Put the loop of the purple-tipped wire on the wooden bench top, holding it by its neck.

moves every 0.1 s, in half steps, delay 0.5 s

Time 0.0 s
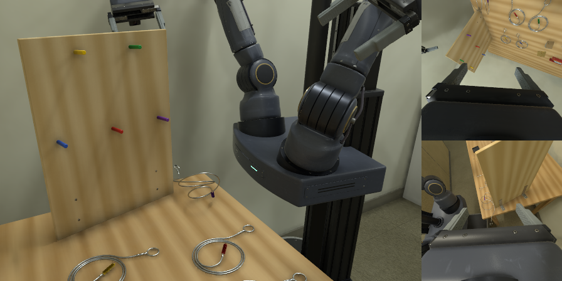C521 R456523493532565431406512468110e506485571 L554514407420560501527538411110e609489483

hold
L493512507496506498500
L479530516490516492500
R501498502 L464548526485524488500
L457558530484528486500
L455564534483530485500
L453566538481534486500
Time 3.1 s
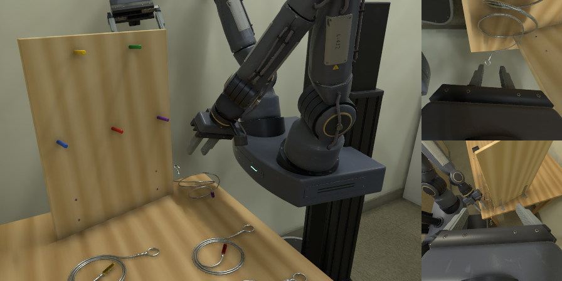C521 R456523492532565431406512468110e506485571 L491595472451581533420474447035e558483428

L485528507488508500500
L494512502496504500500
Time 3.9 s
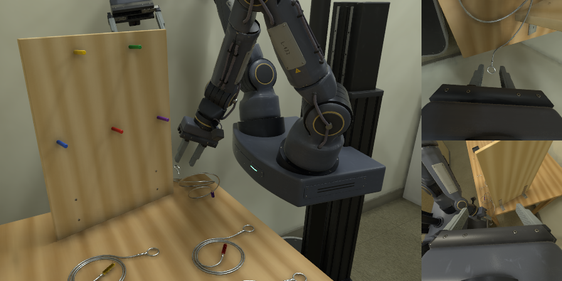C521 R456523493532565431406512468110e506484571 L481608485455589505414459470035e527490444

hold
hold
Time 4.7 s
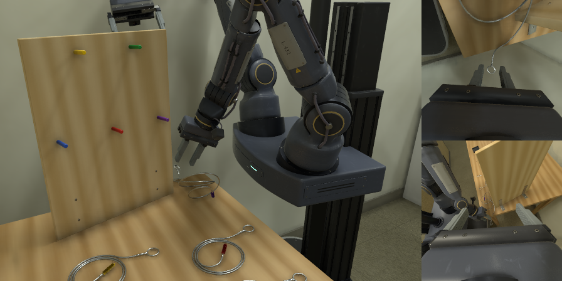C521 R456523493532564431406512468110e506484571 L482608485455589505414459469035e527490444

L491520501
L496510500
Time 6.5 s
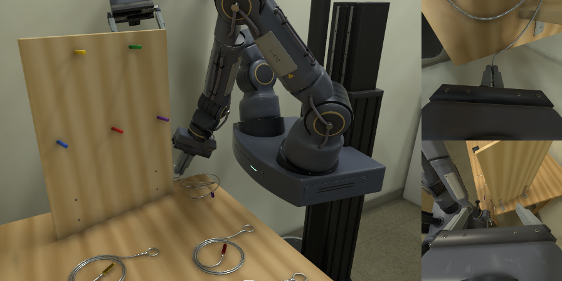C521 R456523493532564431406512468110e506484571 L477616485455589504414458472003e518497446

hold
hold
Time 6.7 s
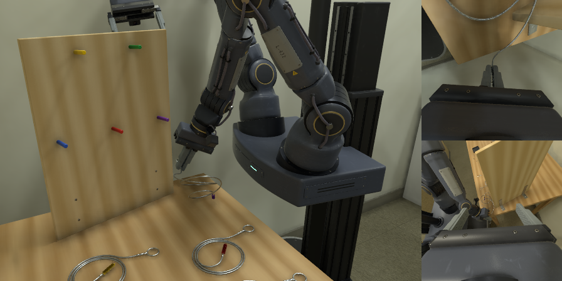C521 R456522493532564431406512468110e506484571 L479612484454589505414457474003e522493444

hold
hold
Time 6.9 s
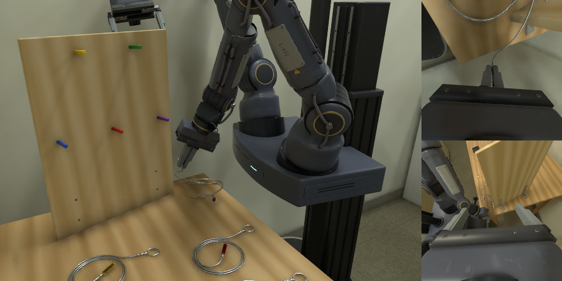C521 R456523493532564431406512468110e506484571 L479610483454589505413457475003e525492444

hold
hold
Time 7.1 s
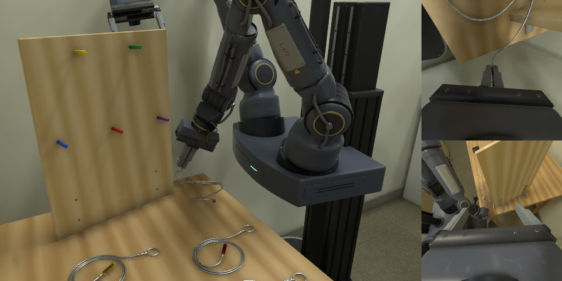C521 R456523493532564431406512468110e506484571 L479610483454589505413457476003e525492444

hold
hold
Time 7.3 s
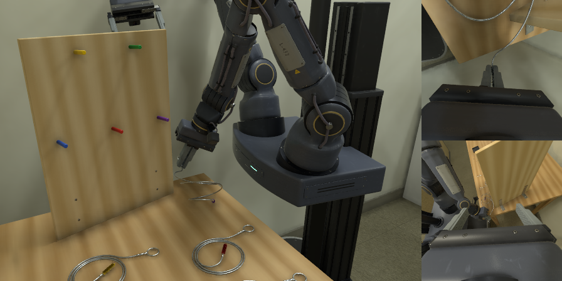C521 R456523493532564431406512468110e506484571 L479610483454589505413457475003e525492444

hold
L512496482498514504500
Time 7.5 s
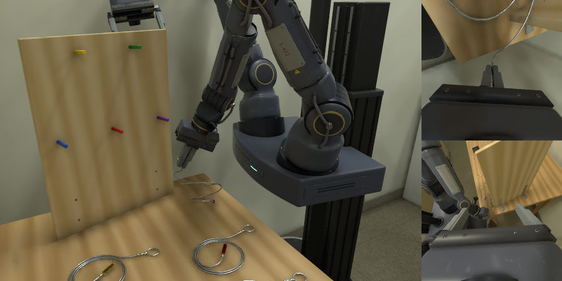C521 R456523493532564431406512468110e506484571 L479610483454589505413457475003e525492444

L522492464495528508500
L531490452494536509500
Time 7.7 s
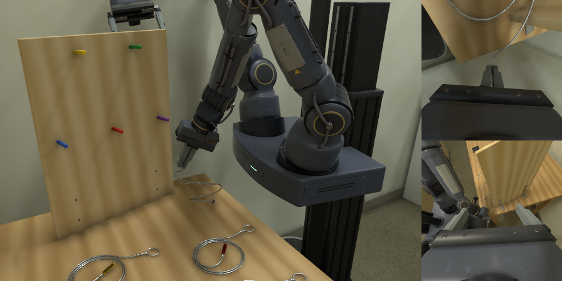C521 R456523493532564431406512468110e506484571 L479610483454589505413457475003e525492444

L531490452494536509500
L532490453495536510500
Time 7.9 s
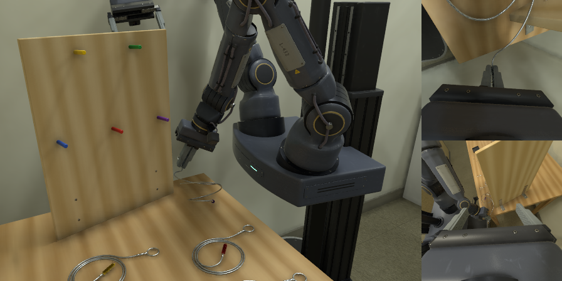C521 R456523493532564431406512468110e506484571 L479610483454589505413457475003e525492444

L528490455495536510500
L525492458494538509500
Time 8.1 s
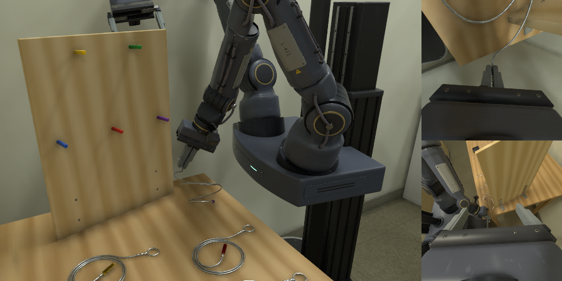C521 R456523493532564431406512468110e506484571 L481610481453588507413455482003e526491442

L524492460494538509500
L522494464495538510500
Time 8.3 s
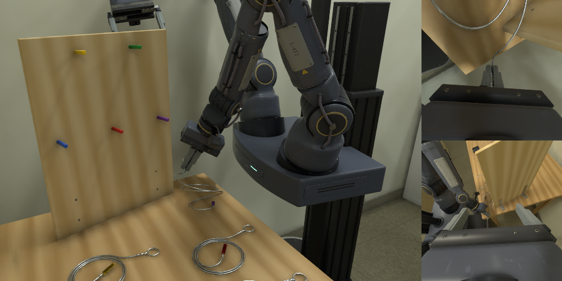C521 R456523493532564431406512468110e506484571 L483609476452587512412452494003e530490437

L520494465495538510500
L515496471495536510500
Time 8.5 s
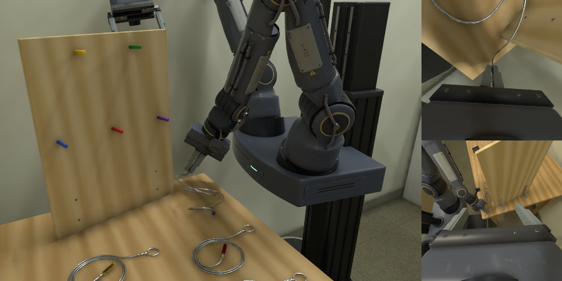C521 R456523493532564431406512468110e506484571 L487608472450585517414449506003e535490430

L511496474495538510500
L509500480496538512500
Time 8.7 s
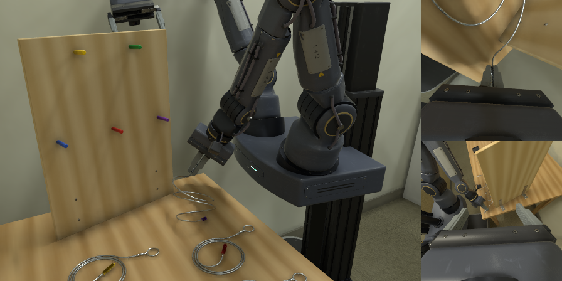C521 R456523493532564431406512468110e506484571 L489607467450584522418446519003e541490424

L504500483496538512500
L498502489496536512500
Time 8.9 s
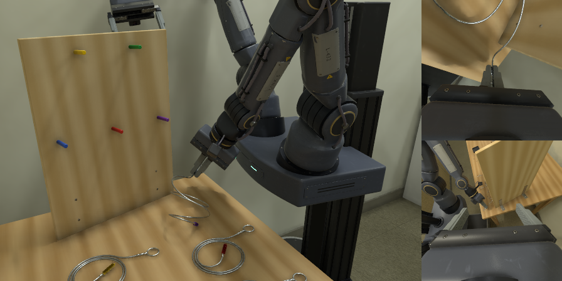C521 R456523493532564431406512468110e506484571 L491607464450583526422444528003e547491419

L493504497496536512500
L492506503496536512500
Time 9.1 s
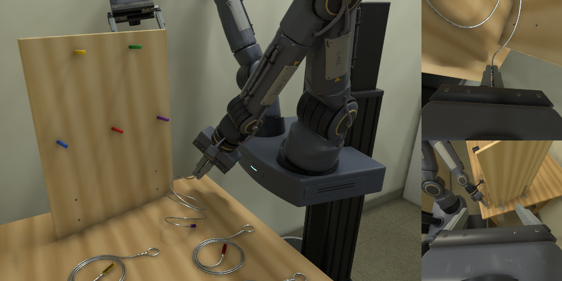C521 R456522493532564431406512468110e506484571 L492606460451581532430442541003e552493413

L488508503496536512500
L488512503496536512500
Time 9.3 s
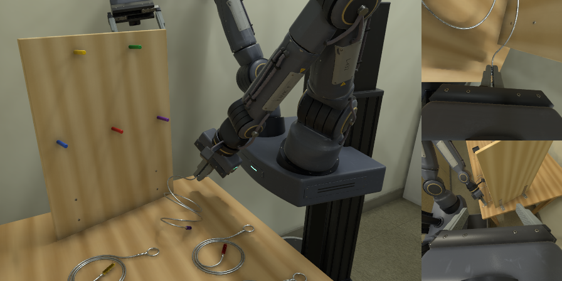C521 R456522493532564431406512468110e506484571 L493606459452580536437440549003e556496408

L489518505495536510500
L493524504495526508500
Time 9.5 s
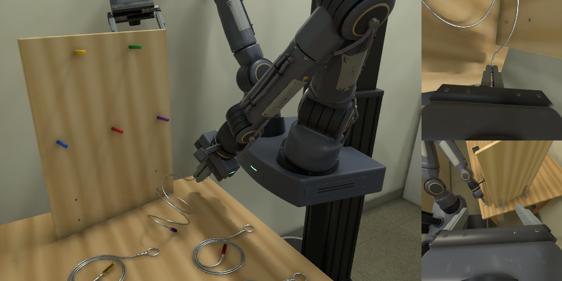C521 R456522492532565431406512468110e506484571 L493607457455578542449438560003e559499403

L497526502499514506500
L500518500499504503500
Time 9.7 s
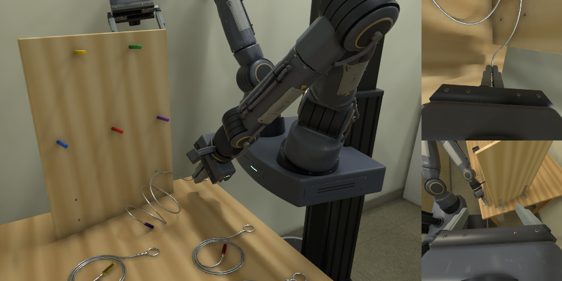C521 R456523492532565431406512468110e506484571 L492607458457577547460437567003e559503399

hold
hold
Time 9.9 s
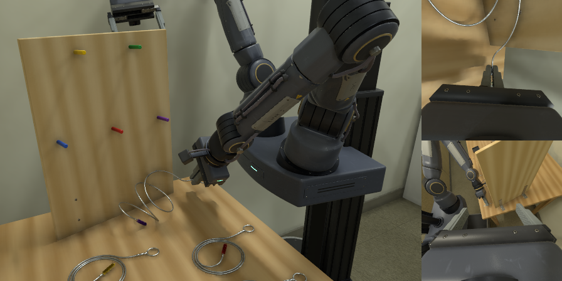C521 R456523492532565431406512468110e506484571 L490609458460576551472437572003e558508395

L501498502
hold
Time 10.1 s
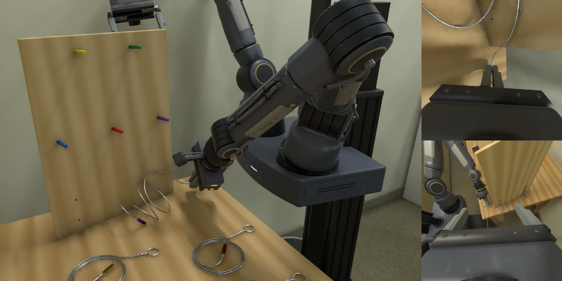C521 R456523492532565431406512468110e506484571 L489612458463576554480437575003e555512393

hold
L501498502
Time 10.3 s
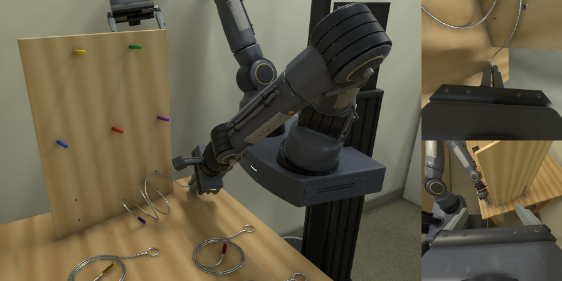C521 R456523492532565431406512468110e506484571 L489613458463575554481437575003e554514391

hold
hold
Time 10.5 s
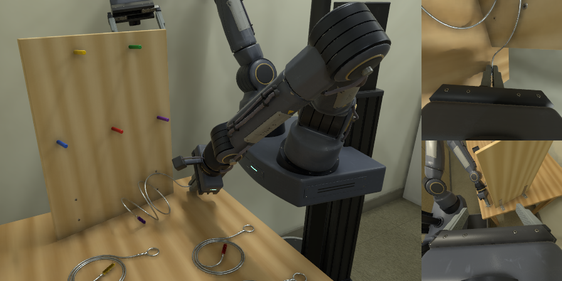C521 R456523492532565431406512468110e506484571 L489613458463576554481437575003e554514391

L501500502500500500510
hold
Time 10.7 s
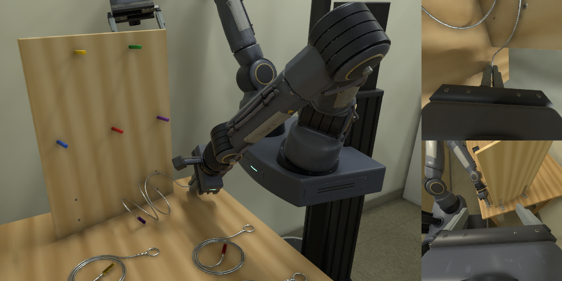C521 R456523492532565431406512468110e506484571 L489613458463576554481437575003e554514391

hold
L501498502
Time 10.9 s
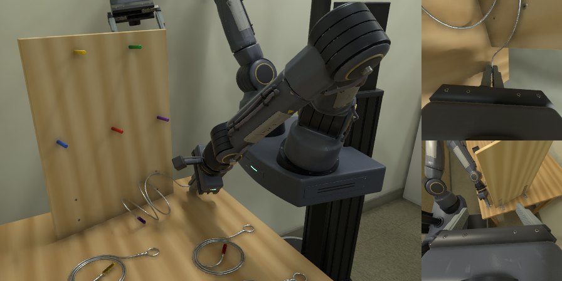C521 R456523492532565431406512468110e506484571 L489613458463576554481437575003e554514391

hold
hold
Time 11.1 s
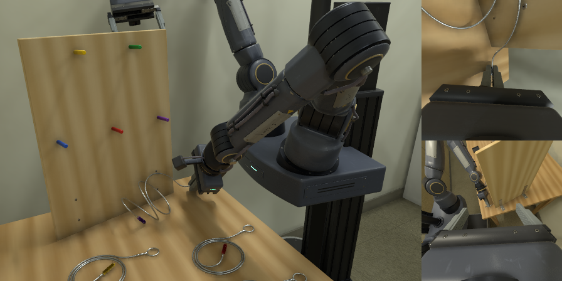C521 R456523492532565431406512468110e506484571 L489613458463576554481437575003e554514392

L505490497
L511476488
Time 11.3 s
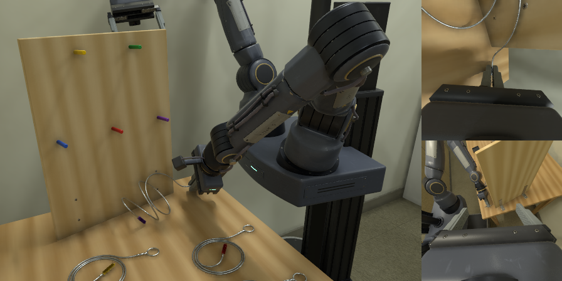C521 R456523492532565431406512468110e506484571 L489614458463576554481437575003e554514392

L517458479500500500527
L523444476
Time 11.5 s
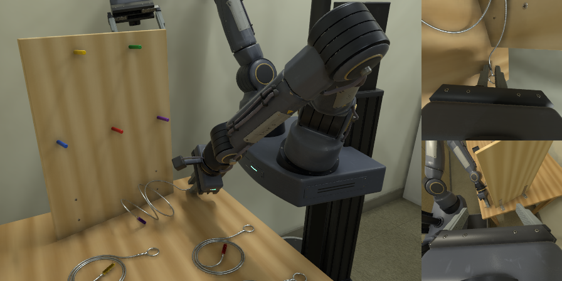C521 R456523492532565431406512468110e506484571 L489613458463576554481437575013e554514392

L524434475500500500540
L525428476500500500540
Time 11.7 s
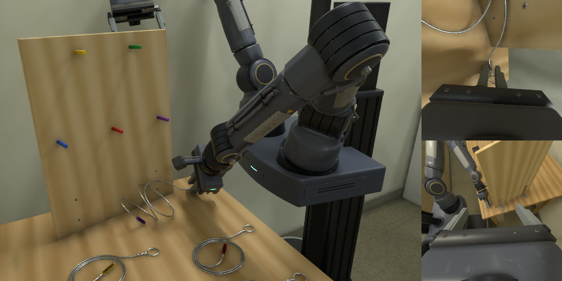C521 R456523492532565431406512468110e506484571 L489613458463576554481437575013e554514392

L525426479500500500540
L522432483500502500532
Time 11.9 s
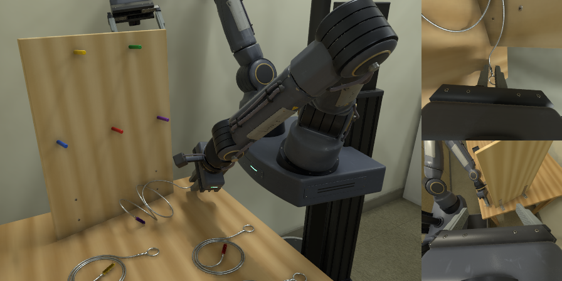C521 R456523492532565431406512468110e506484571 L490611457463576554481437575013e557512392

L517442486
L515454490
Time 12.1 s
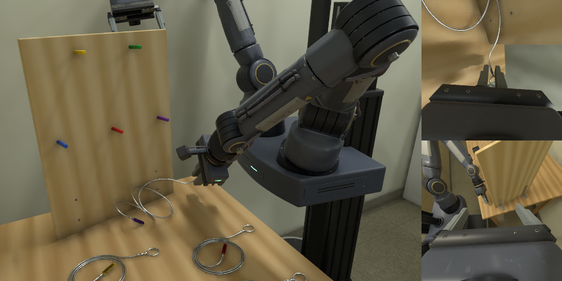C521 R456522492532565431406512468110e506484571 L493604454463576554480437575016e564509393

L509472496
hold
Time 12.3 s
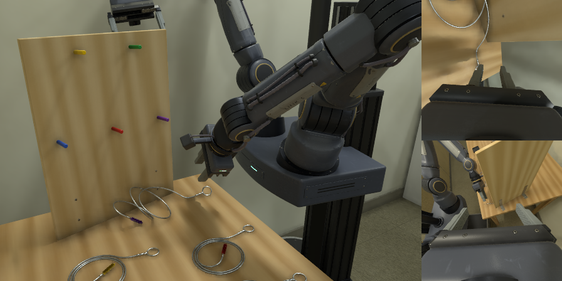C521 R456523492532565431406512468110e506484571 L495597451463576554480437575045e572504397

L502496499
hold
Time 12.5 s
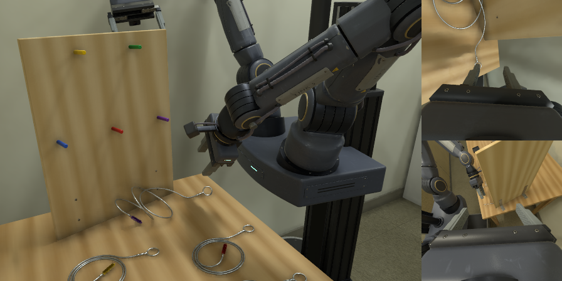C521 R456522492532565431406512468110e506484571 L497591450463576554480437575053e579500402

hold
hold
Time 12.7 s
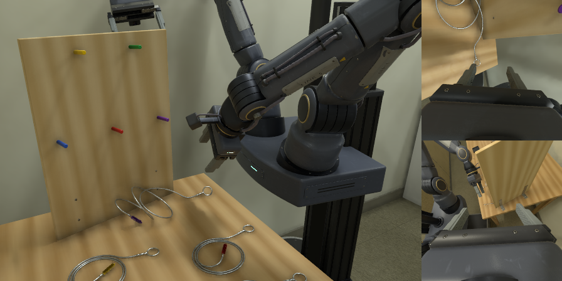C521 R456523492532565431406512468110e506485571 L498587449463576554481437576070e583497406

hold
hold
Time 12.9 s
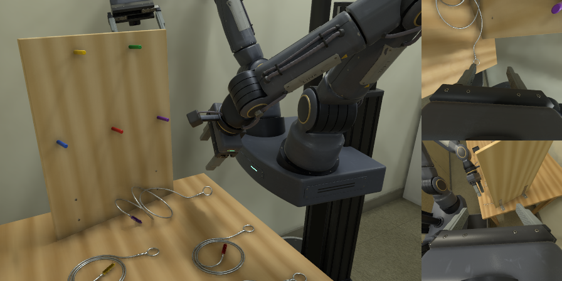C521 R456523492532565431406512468110e506485571 L499585449463576554481437575070e584496407

hold
hold
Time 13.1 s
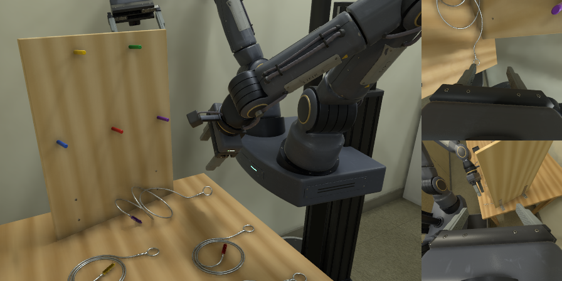C521 R456523492532565431406512468110e506485571 L499585448463576554481437575070e584496407

hold
hold
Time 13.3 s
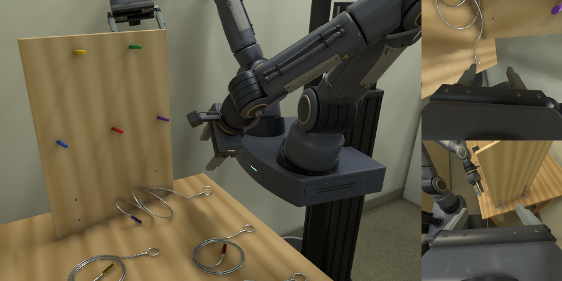C521 R456523492532565431406512468110e506484571 L499585448463576554481437575070e584496407

hold
hold
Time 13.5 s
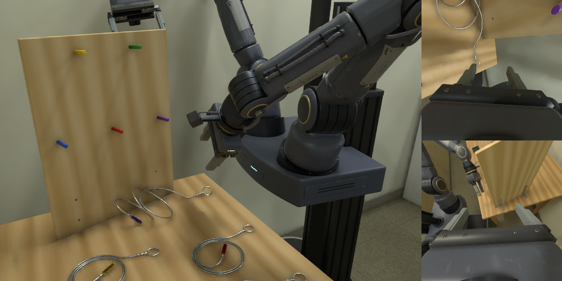C521 R456523492532565431406512468110e506484571 L499585448463576554481437575070e584496407

hold
hold
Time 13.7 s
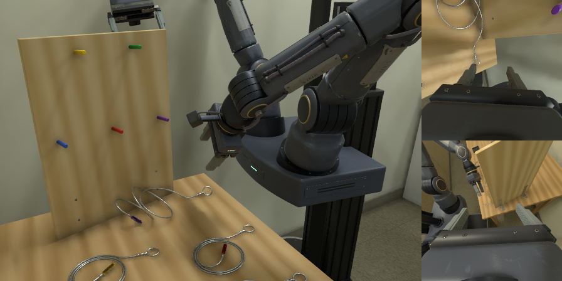C521 R456523492532565431406512468110e506484571 L499585448463576554481437575070e584496407

hold
hold
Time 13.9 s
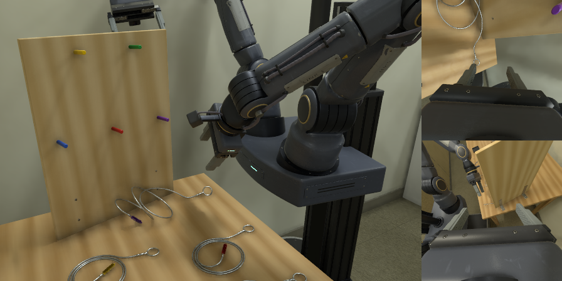C521 R456523492532565431406512468110e506484571 L499585448463576554481437575070e584496407

hold
hold
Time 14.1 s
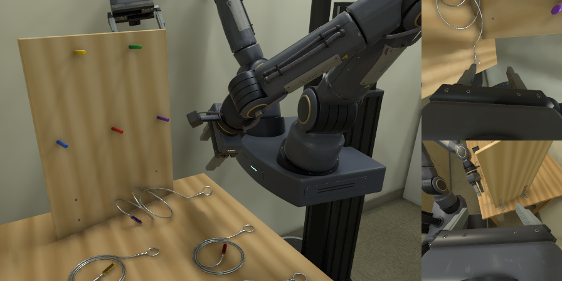C521 R456523492532565431406512468110e506484571 L499585448463576554481437575070e584496407

hold
hold
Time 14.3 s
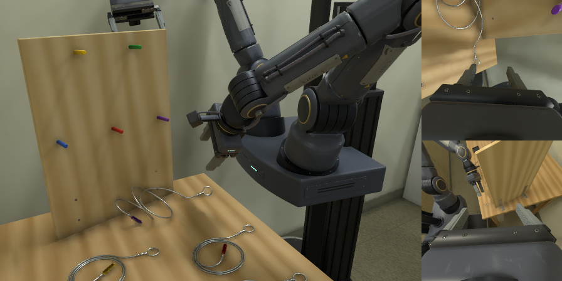C521 R456523492532565431406512468110e506484571 L499585448463576554481437575070e584496407

hold
hold
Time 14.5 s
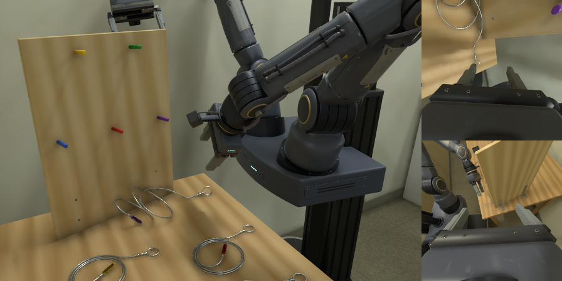C521 R456523492532565431406512468110e506484571 L499585448463576554481437575070e584496407

done
